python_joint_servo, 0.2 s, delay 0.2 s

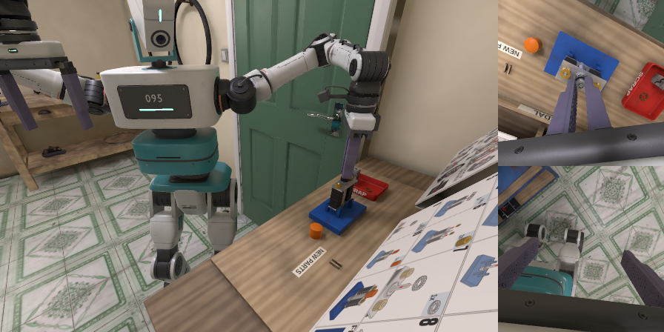R joints 132 44 -87 114 -48 105 -103, 304 -165 1158, 0 0 -100, 0 -100 0, 128. L joints 46 123 -48 114 112 -84 77, 246 533 1002, 0 0 -100, -98 21 0, 13. Torso joints 342. Camera 784 307 1309, -88 -6 -48, -5 100 -2
right.servo_j([2.303, 0.767, -1.519, 1.993, -0.835, 1.831, -1.797])
right.gripper.move(0.128)
left.servo_j([0.802, 2.149, -0.830, 1.997, 1.952, -1.459, 1.339])
left.gripper.move(0.013)
torso.move(0.342)

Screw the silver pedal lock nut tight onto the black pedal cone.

right.servo_j([2.304, 0.766, -1.519, 1.994, -0.835, 1.831, -1.795])
left.servo_j([0.904, 2.104, -0.872, 2.001, 1.902, -1.526, 0.497])
left.gripper.move(0.000)
